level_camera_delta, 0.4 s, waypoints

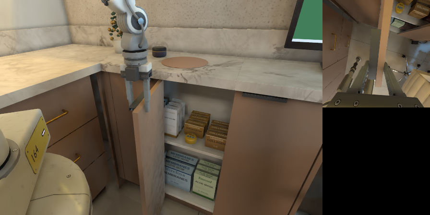R -73 263 507, 0 100 0, 97 0 -25, 40. Camera 1086, -1 46 89, 100 2 0

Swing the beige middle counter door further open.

R491500502500503500493
